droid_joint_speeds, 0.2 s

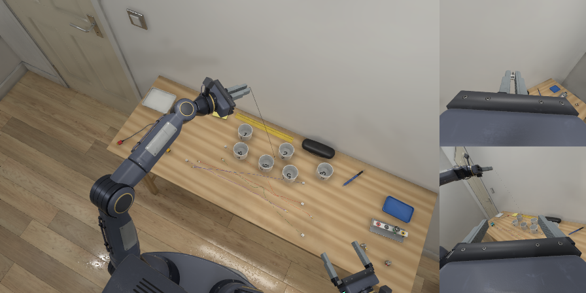R joints 87 6 8 109 64 103 57, 299 -428 404, 79 61 -7, 57 -78 -26, 110. L joints -25 31 -9 65 46 28 116, 677 -16 583, 71 -66 -23, -68 -73 0, 9. Torso joints 586. Camera 60 -153 1502, 39 15 -91, 29 -96 -4

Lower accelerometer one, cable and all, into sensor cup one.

[0.00, 0.00, 0.00, 0.00, 0.00, 0.00, 0.00, 0.00, 0.29, 0.43, 0.13, -0.62, 0.17, 0.14, -0.16, 0.94, 0.000]
